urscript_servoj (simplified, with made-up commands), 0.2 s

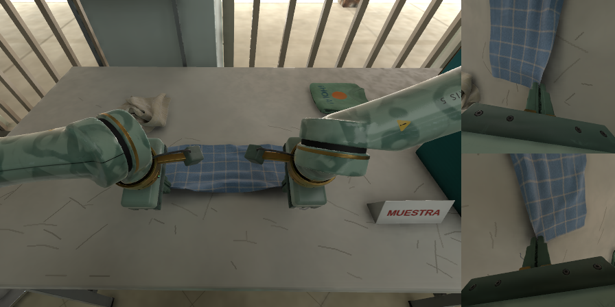R joints 127 31 -120 132 -131 79 -8, 451 -119 29, 32 0 -95, 95 1 32, 2. L joints 84 41 -76 135 103 -125 40, 448 137 29, 32 -2 -95, -95 0 -32, 2. Torso joints 188. Base. Head 0 50. Camera 214 0 415, 64 0 -77, 0 -100 0
right: servoj([2.2214, 0.5370, -2.1030, 2.3114, -2.2872, 1.3849, -0.1430])
right: rq_move(250)
left: servoj([1.4636, 0.7121, -1.3187, 2.3546, 1.7914, -2.1743, 0.7064])
left: rq_move(250)
set_torso([0.188])
set_base([0.000, 0.000, 0.0000])
set_head([0.0004, 0.8716])

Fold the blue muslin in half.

right: servoj([2.2187, 0.5367, -2.0997, 2.3468, -2.2888, 1.3971, -0.1170])
right: rq_move(252)
left: servoj([1.4554, 0.7173, -1.3243, 2.3896, 1.8156, -2.1941, 0.7486])
set_torso([0.187])
set_head([0.0013, 0.8687])
